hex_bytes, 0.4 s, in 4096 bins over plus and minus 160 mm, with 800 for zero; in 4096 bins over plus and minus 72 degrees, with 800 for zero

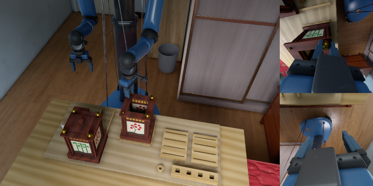R -341 956 1108, 0 100 -1, -100 0 3, 94. L -58 938 893, 0 100 0, 53 0 85, 23. Base. Camera 1940, 0 72 69, 100 0 0

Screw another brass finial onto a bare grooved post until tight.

8008008008008008000007FF7FC8018027FFD8CFFF800800800
